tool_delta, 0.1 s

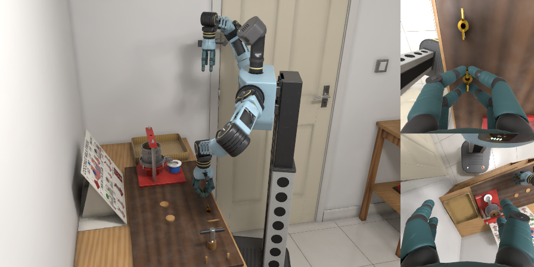R 45 441 1837, 0 100 0, -13 0 -99, 112, tips 19 -66 131, 19 66 131, -19 66 131, -19 -66 131. L 22 913 1436, 0 100 0, -98 1 -19, 0, tips 19 7 130, 19 -8 130, -19 -6 131, -19 9 131. Base. Camera 967, 0 40 92, 100 -1 0

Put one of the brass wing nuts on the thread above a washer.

R500500500500500500500 L463521461500500516500t500493497i500511494m500514493r500487494
